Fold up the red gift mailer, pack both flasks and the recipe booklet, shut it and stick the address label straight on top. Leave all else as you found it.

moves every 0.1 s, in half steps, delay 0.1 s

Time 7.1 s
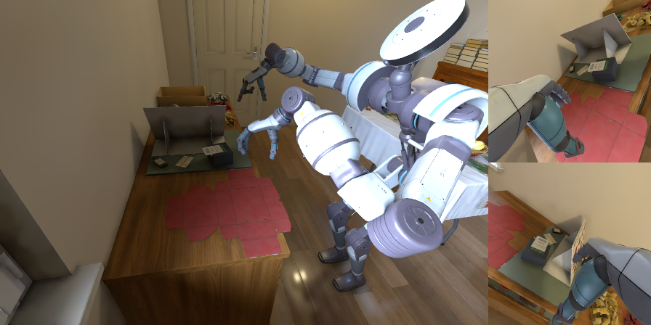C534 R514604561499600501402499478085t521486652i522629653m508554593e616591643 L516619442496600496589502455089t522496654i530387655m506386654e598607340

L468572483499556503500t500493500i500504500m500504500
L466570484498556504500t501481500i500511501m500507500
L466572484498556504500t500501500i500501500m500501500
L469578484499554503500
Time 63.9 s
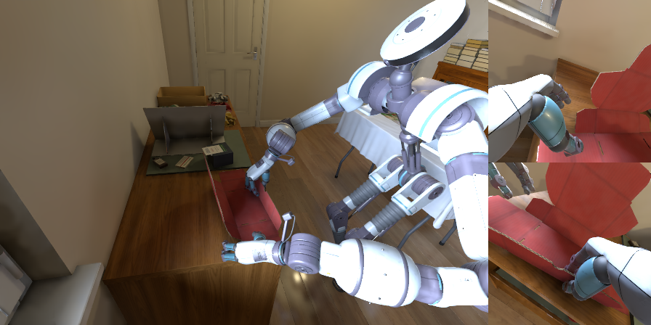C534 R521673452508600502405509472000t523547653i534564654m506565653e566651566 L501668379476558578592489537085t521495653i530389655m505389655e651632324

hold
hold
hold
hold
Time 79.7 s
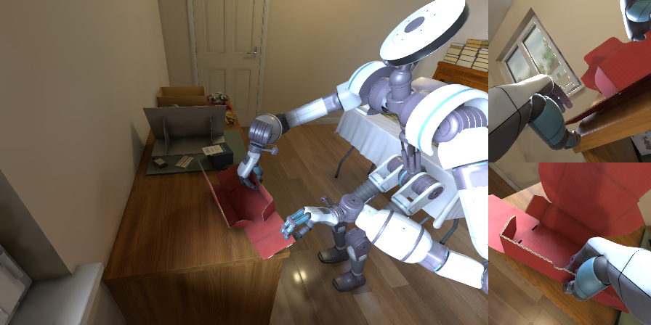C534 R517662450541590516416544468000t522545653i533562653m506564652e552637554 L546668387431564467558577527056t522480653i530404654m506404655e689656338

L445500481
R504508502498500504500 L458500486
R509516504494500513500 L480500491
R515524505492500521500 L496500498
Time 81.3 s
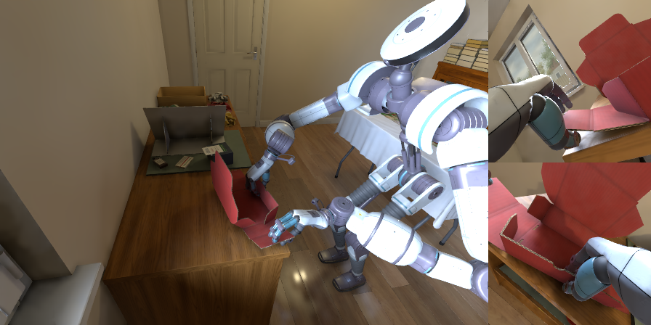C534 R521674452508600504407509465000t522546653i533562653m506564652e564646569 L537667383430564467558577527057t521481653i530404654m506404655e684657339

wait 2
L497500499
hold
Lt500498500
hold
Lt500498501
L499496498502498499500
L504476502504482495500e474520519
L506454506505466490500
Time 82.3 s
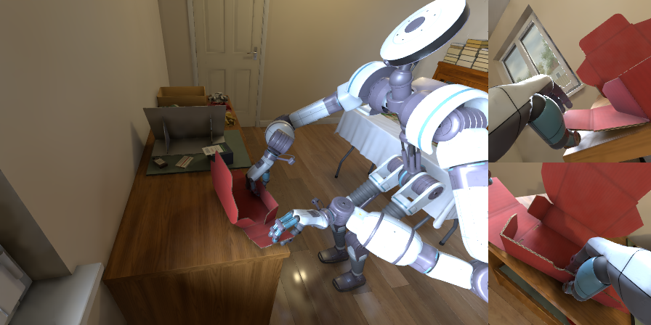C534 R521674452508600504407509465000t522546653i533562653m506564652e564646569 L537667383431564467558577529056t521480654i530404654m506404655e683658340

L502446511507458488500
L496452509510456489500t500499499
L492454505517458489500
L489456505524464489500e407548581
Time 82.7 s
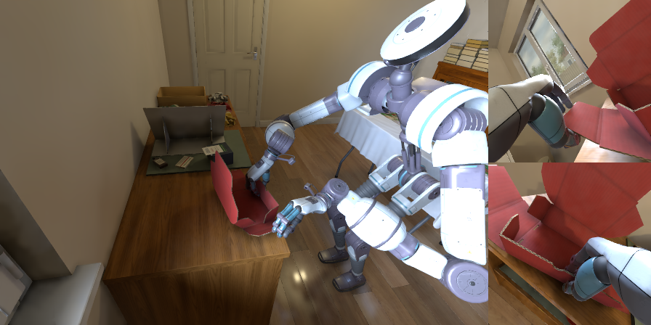C534 R521674452508600504407509464000t522545653i533562653m506564652e564646569 L539657384447571454552570549056t521480654i530404654m506404655e668672356

L487460509533478488500t501499500e417530563
L481464512539492487500e430518547
L478472514541506486500e443510537
L477476517540514484500e451504527
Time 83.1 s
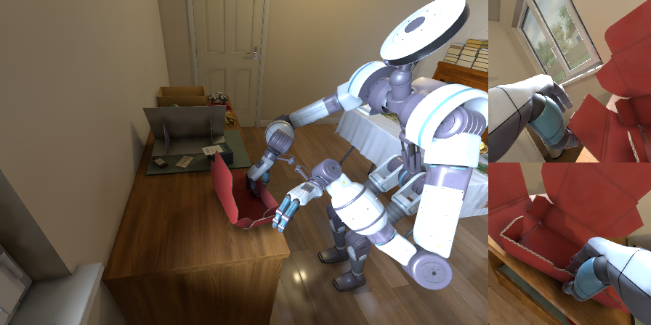C534 R521674452508600504407509464000t522545653i533562653m506564652e564646569 L537649386458585467550552570056t521480653i530404654m506404655e653676366

L476482522537518484500e452500521
L474484526535522480500
L470488531528528477500t502500500
L471490533523532476500t502501500
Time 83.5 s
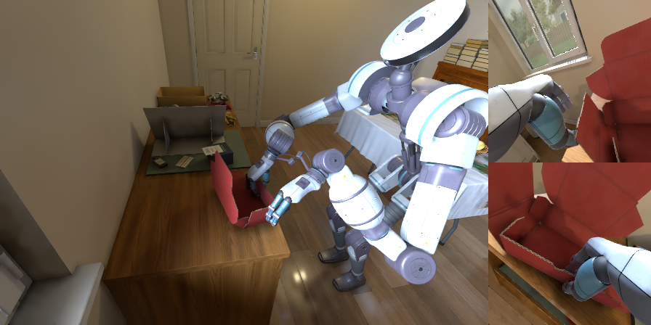C534 R521674452508600504407509465000t522545653i533562653m506564652e564646569 L532646393467594496565526571055t521479653i530404654m506404655e643675370

L472494534515534476500
L473496536509534477500
L473498543505530482500
L472500553502522489500t500501500
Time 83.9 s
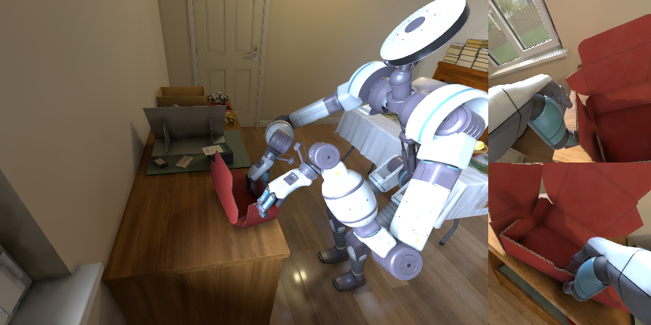C534 R521674452508600504407509465000t522545653i533562653m506564652e564646569 L528645401483598511583508555055t522480653i530404654m506404655e632672371

L470502562502516496500
L472502560500512500500
L480502539e480498513
L492498510
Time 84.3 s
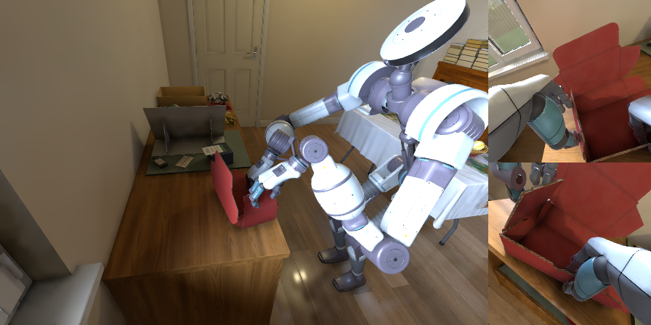C534 R521674452508600504407509464000t522545653i533562653m506564652e564646569 L523645413488598512589505545056t520480653i530404654m506404655e625671375

L507488474500502500500t502501500
L520472449494504499500t502499500i500501500m500502500
L527454445486510500500t500495500i500505500m500506500
R506528498 L530446450481516500500t500491500i500508500m500509500
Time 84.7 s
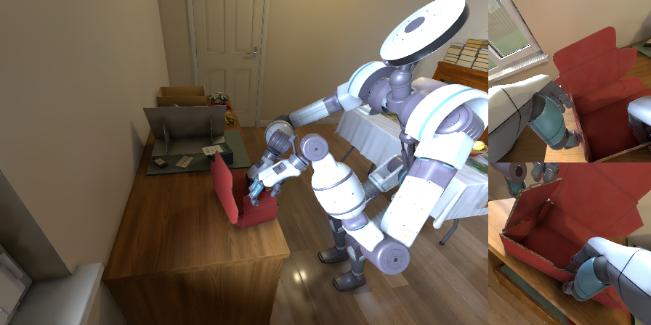C534 R521674452508600504407509464000t522545653i533562653m506564652e564646569 L525640407488599510590507543055t522480653i530404654m506405655e626668369

R507518500502496496500 L537456450481522503500t499489500i500511500m500511500
R508508497502494496500e497494502 L548474441484526505500t500490500i500510500m500506500
R512506478501500497500e491500482 L556484436488526508500t500497500i500504500m500505499
R514506458502508499500 L554484439490524506500t500497500i500503500
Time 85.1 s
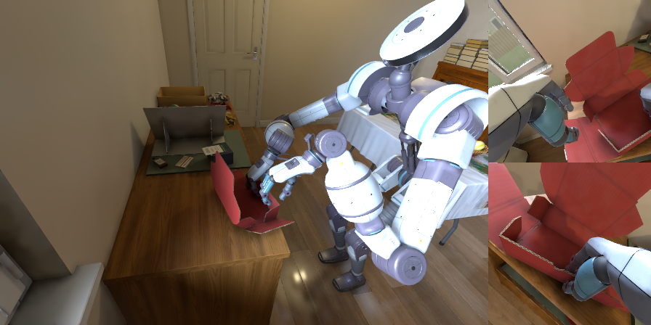C534 R522674452509599504408510463000t522545653i533562653m506564652e563646568 L534632396485599499595514527032t521469653i530416654m506416655e636663355

R515506445502514499500 L535490461495516503500t500497499i500503499m500503499
R511506443502516499500 Lt501486497i500510498m500505499
R511506443502516499500 L499504498t500499500i500500501m500500501
R511506446502514499500 Lt500497500i500501500m500501500
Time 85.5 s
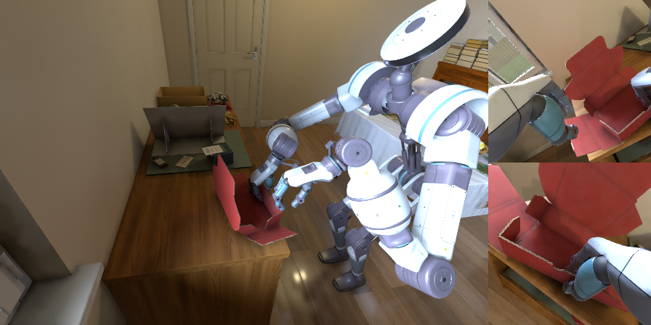C534 R525674441510599503405510472000t522545653i533562653m506564652e561649555 L540630389483598497597518517020t522461652i530422653m506420654e642662351

R514506444502514499500 L500502500t499506502i500495501m500498501
R515506445500514500500t502524491i496488494m500495498e495508437
R510504463500510507500t501508498i498496499m500498500
R505502485499504513500t500499500i501500500m500501500 Lm500499500
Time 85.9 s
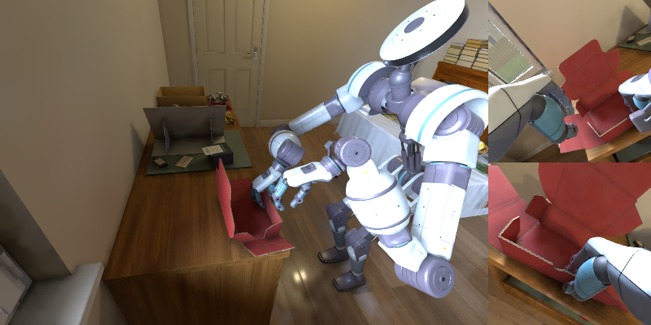C534 R527674430509600502402510481000t521545653i532562653m506564652e560651544 L540631389483598497597517518027t521465653i530418654m506419655e642662351

R504500500497500518500i501501500
R504498502497500518500t501500500i501501500
R503498501498500511500i501501500m500501500
R502492499t500500499i501501500m500502500
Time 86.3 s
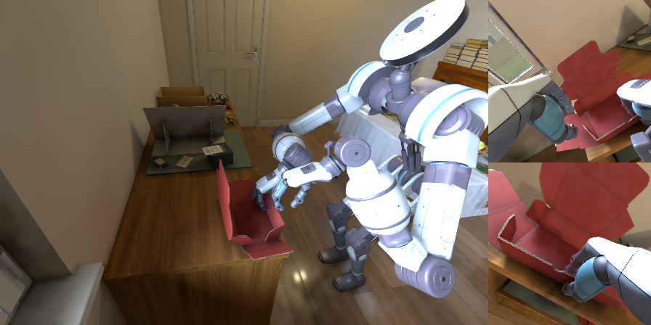C534 R527673430497600500402497482002t522542654i533564654m506566652e561652545 L540631390483598497597517518028t521466654i530418654m506418655e642662351

R504462500t500497499i501506500m500506500
R507424503t500493499i500515501m500510501e474472486 L499504503
R505404511497502499500t500490500i498517501m500513502e471466492 L497516514501500497500
R494408528492504498500t500490500i498515501m500513502e480470513 L493530526501500494500
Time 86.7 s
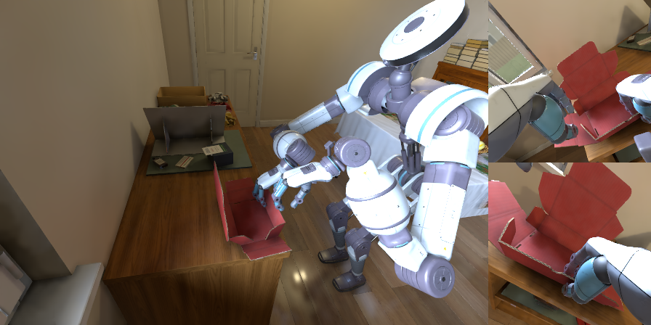C534 R528663430497600499402497482015t522538653i534573654m506573653e557648544 L540631390483599497597517518028t521466654i530418654m506418655e642663351

R472438563481506493500t500490500i497512500m500513501e508492564 L488540534500500493500
R449468599469510489500t500491500i497509500m500511500e537506617 L488540536500500493500
R439488620463512486500t500495500i498506500e559514645 L489540538502500492500
R437492621458512486500e571510645 L489538538502500492500
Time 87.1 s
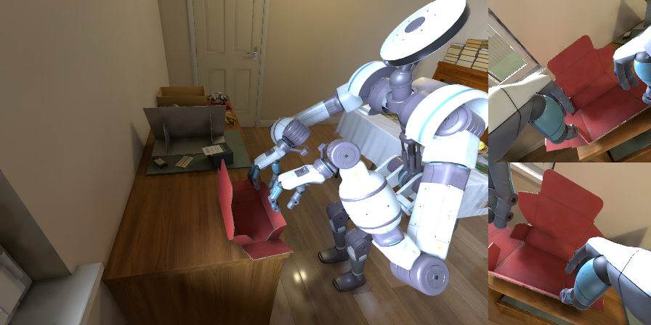C534 R522652443502599484401500488042t522526653i530589654m506589654e562647563 L538639396488599498598512518028t521466654i530418654m506418655e640665356

R430502609456510487500e578510633 L489540535500500493500
R423514594454510487500e580510615 L488540534500500493500
R415532568452506488500e577518584 L488542534502500492500
R411546543449504490500e570528550 L489538531502500492500
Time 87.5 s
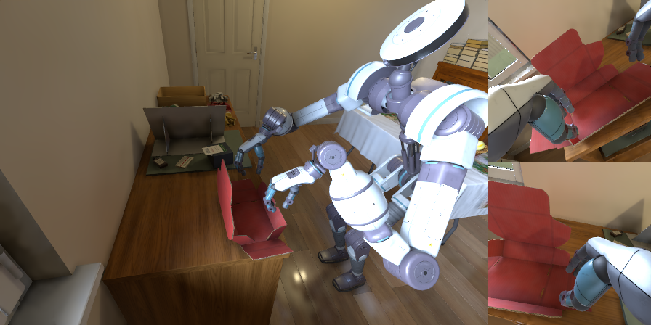C534 R507652463509589455400507493045t522525653i530590654m506591654e577649587 L536647404493600499598507518028t521466654i530418654m506418655e638668361

R408556523447502491500 L492526521
R410558512450502492500
R422554497462502496500
R436550482475504497500
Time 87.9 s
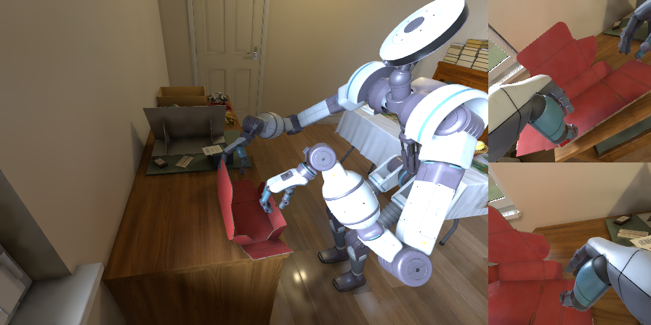C534 R489661466515568428401511490045t522525653i530590654m506591654e585656587 L534651407496600500598504518028t521466654i530418654m506418655e637669362

R446546471483504499500 L502500499
R453542471487502499500
R472528478
hold
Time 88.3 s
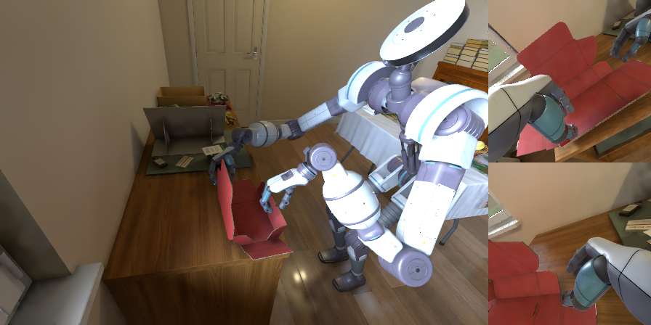C534 R479669461515558420401512490045t522525653i530590654m506591654e583660579 L535651407496600499598504518028t521466654i530418654m506418655e637669362

R501502497498502501500
hold
hold
R499500498
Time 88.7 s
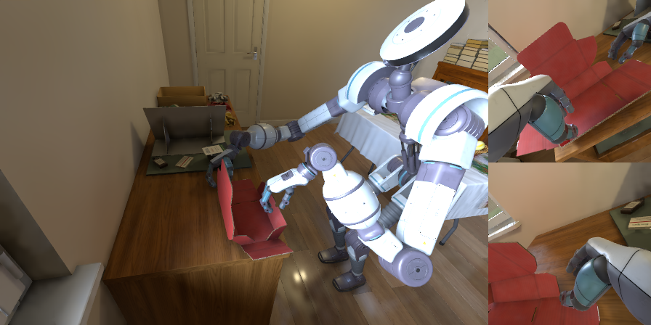C534 R478669461514558420401511490045t522525653i530590654m506591654e584660579 L535651407496600500598504518028t521466654i530418654m506418655e637669362

hold
R502500499
R504498500
hold
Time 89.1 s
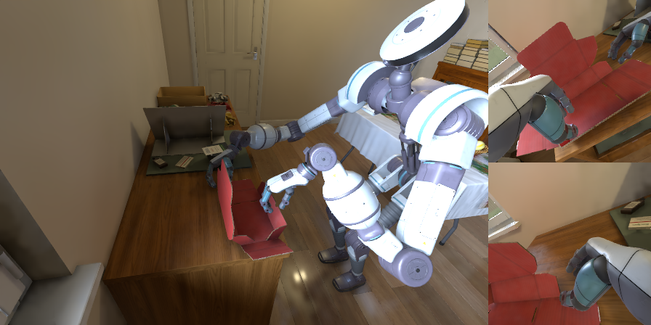C534 R479669460514558420401511490045t522525653i530590654m506591654e584660579 L535651407496600500598504518028t521466654i530418654m506418655e637669362

hold
hold
L521506503497496514500
L540512507493494530500
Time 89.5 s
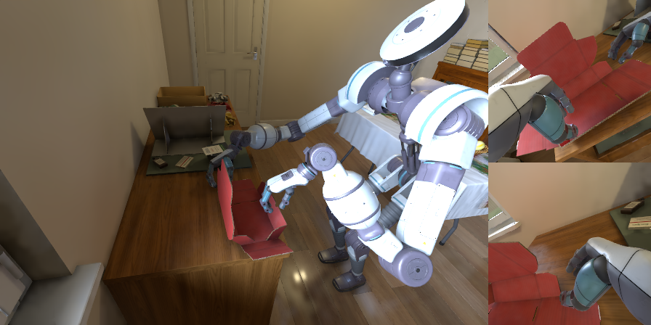C534 R479669460514558420401511490045t522525653i530590654m506591654e584660579 L535651407496600499598504518028t521466654i530418654m506418655e640670362

L552516512491492539500
L550516511492492536500
L528528506495494525500e590514497
L504540502497498514500e562508496
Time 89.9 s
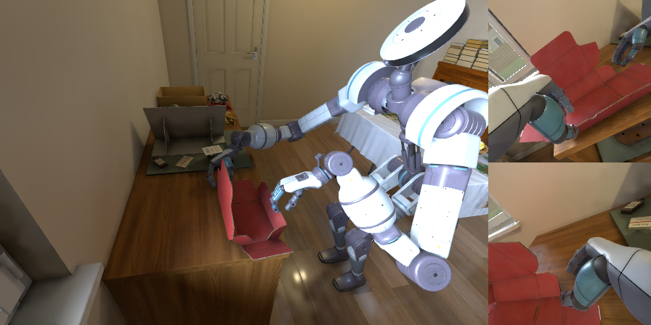C534 R479669460514558420401511490045t522525653i530590654m506591654e584660579 L543654409472596493593529523028t521466654i530418654m506418655e661675362

L486546497
L483546496
L482542495
L483544496
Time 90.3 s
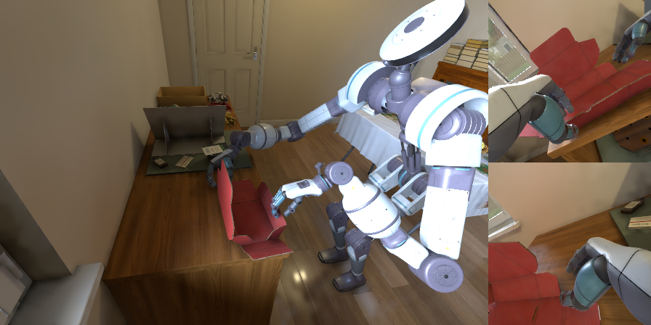C534 R479669460514558420401511490045t522525653i530590654m506591654e584660579 L541663408469595492592532523028t521466654i530418654m506418655e666676362

L483544496
L485542495
L491526496
hold
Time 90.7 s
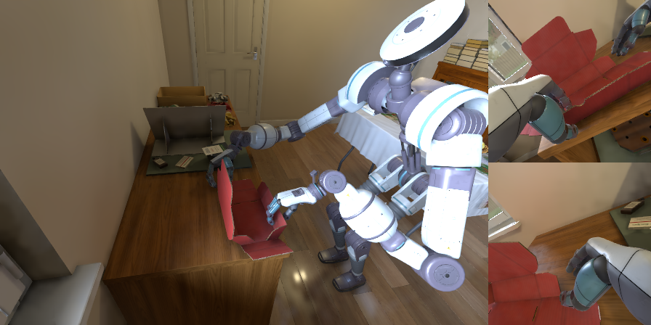C534 R479669460514558420401511490045t522525653i530590654m506591654e584660579 L537671407469595492592532523028t521466654i530418654m506418655e669677364

hold
Lt500497500i500501500m500502500
Lt500493500i500504500m500505500
Lm500505500
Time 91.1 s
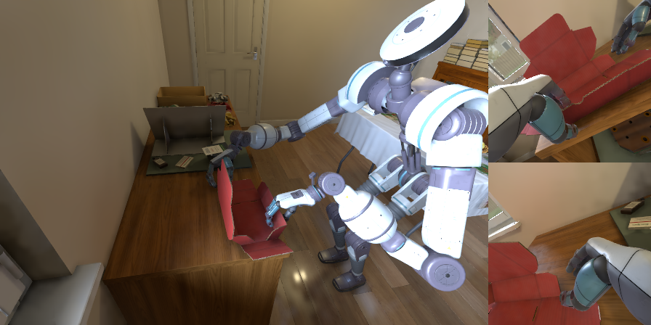C534 R479669460514558420401511490045t522525653i530590654m506591654e584660579 L537672408469595492592532523024t521464654i530419654m506420655e669677364

Lt500494500i500505500m500505500
Lt500494500i500505500m500505500
Lt500495500i500505500m500505500
Lt500494500i500505500m500505500
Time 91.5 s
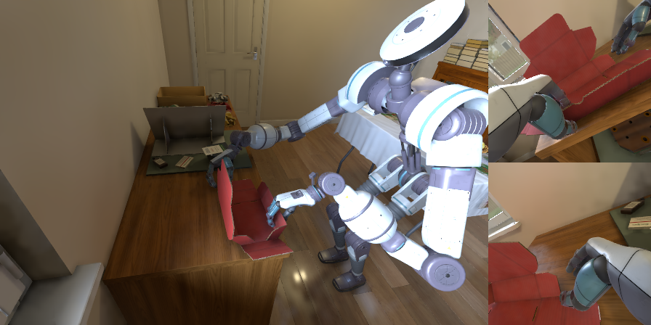C534 R479669460514558420401511490045t522525653i530590654m506591654e584660579 L537672408469595492592532523010t521456654i530425655m506426655e669677364

Lt500494500i500505500m500505500
Lt500494500i500505500m500505500
Li500505500m500506500
Lt500499499i500505500m500501499
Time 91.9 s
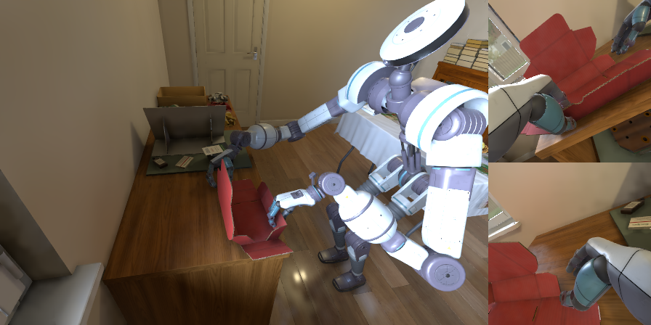C534 R479669460514558420401511490045t522525653i530590654m506591654e584660579 L537672408469595492592532523000t521452654i530430655m506431655e669677364

Lt501491497i500503498m500503498
Lt502479493i500509496m501506497
Lt504469488i499516493m501509496
Lt504468486i499519492m501511495
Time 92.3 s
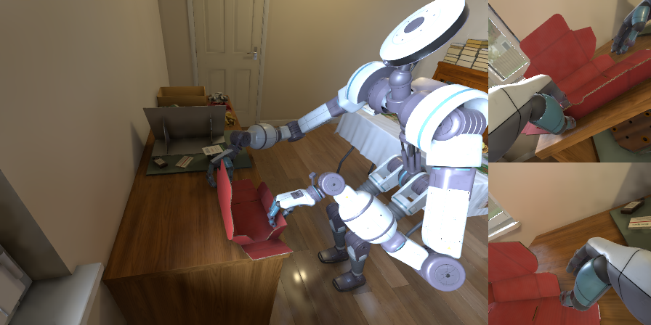C534 R479669460514558420401511490045t522525653i530590654m506591654e584660579 L537672407469595492592532523000t522449654i530431654m506431655e669677364

hold
hold
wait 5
L498500501501500497500
L494500499504500488500
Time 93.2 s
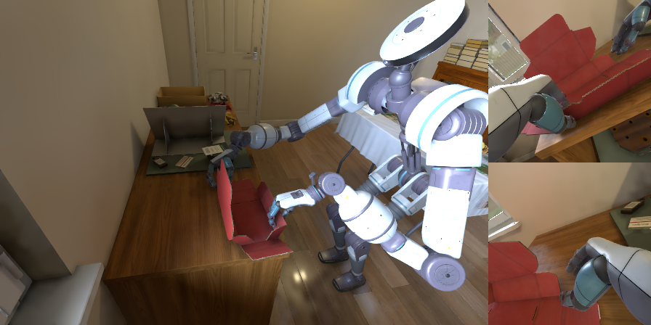C534 R479669460514558420401511490045t522525653i530590654m506591654e584660579 L537672408469595492592532523000t521449653i530431654m506431655e669677364

L491500496505500478500
L488500496508500471500
L489502498507500470500e431488499
L489502498508500469500e432486501
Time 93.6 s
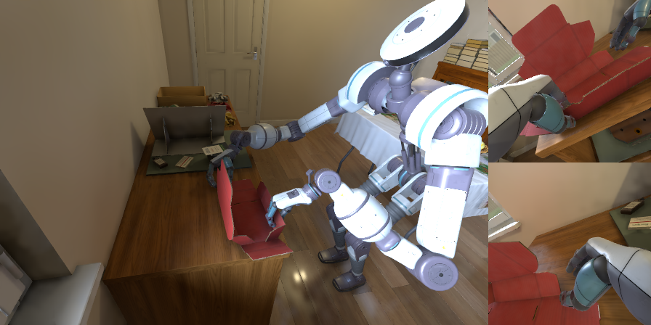C534 R479669461514558420401511490045t522525653i530590654m506591654e584660579 L536671407483598496596517523000t521449653i530431654m506431655e657676363

L489504498508498469500
L489506498508498469500
L489508498505500471500
L492516498503500479500
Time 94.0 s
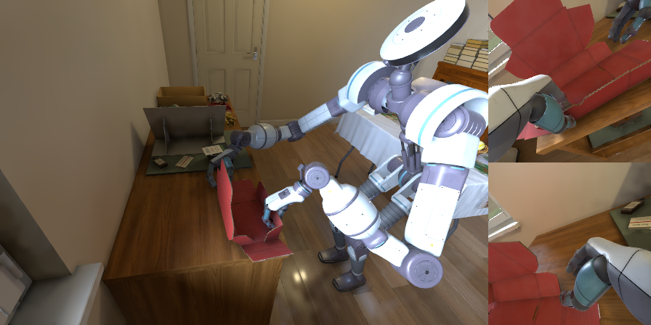C534 R479669461514558420401511490045t522525653i530590654m506591654e584660579 L535671407504600501597496524000t521449653i529432654m506431655e645673365

L497526499
L500534500
L502540499
L502542499
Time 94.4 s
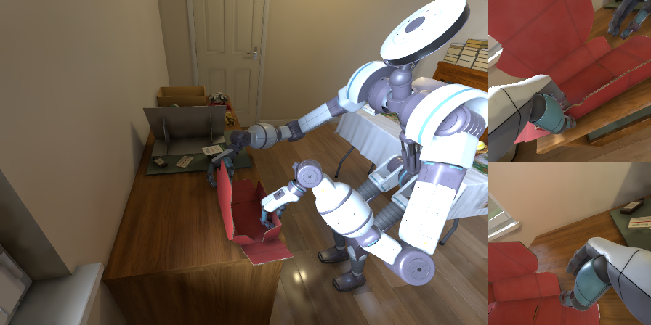C534 R479669461514558420401511490045t522525653i530590654m506591654e584660579 L534672407509600502597491524000t521450654i529433654m506432654e643673365

L503540501
hold
hold
R493504471500492500500
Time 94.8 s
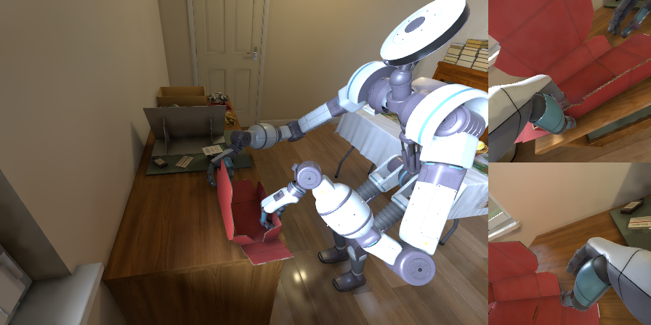C534 R479669461514558420401511490045t522525653i530590654m506591654e584660579 L534673407509600502597491524000t521450654i529433654m506433653e643673365

R495506444500486500500
R506508432
R525508446502496499500
R544500476 L503530501
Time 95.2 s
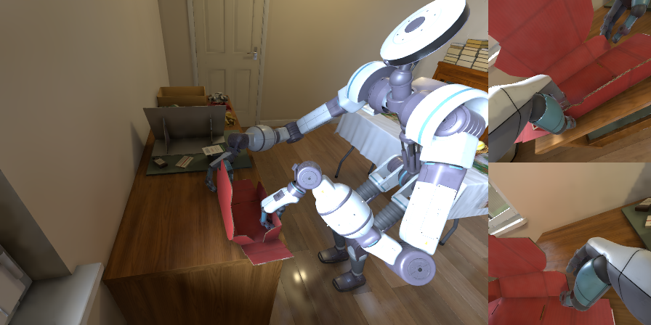C534 R481670451520558421402511484045t522525653i530590654m506591654e581661572 L534673407509600502597491524000t521450654i529433653m506433653e643673365

R559492503e530506533
R565490513
R566484503
R561486485
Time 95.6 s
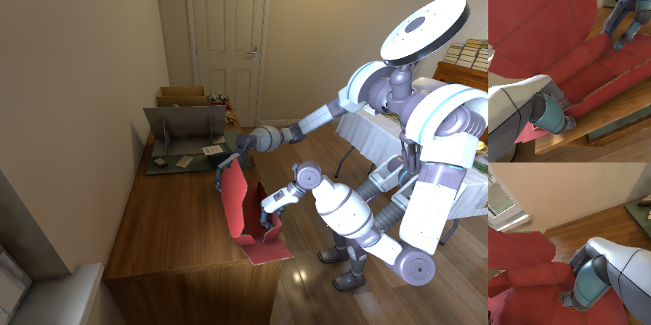C534 R493668451519558421402511484046t522525653i530592655m506591654e587663579 L534673407509600502597491524000t521450654i529433653m506433653e644673365

R554486466
R540492448
R527498435500500500500i500497500
R514502429500508507500
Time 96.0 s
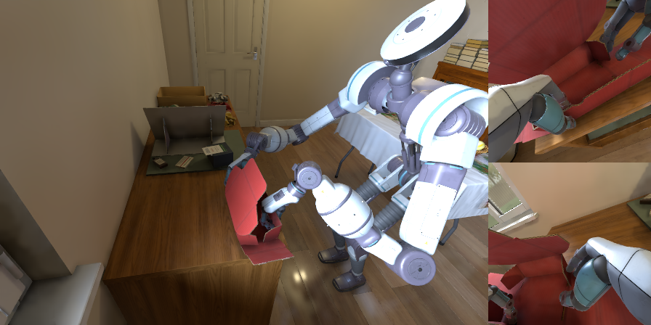C534 R503665444519558421402511484046t522525653i530592655m506591654e589667574 L534673407509600502597491524000t521450654i529433653m506433653e643673365

R507504429500516512500
R501504454501514509500
R498502485499504503500
R494504532500492496500i500501500
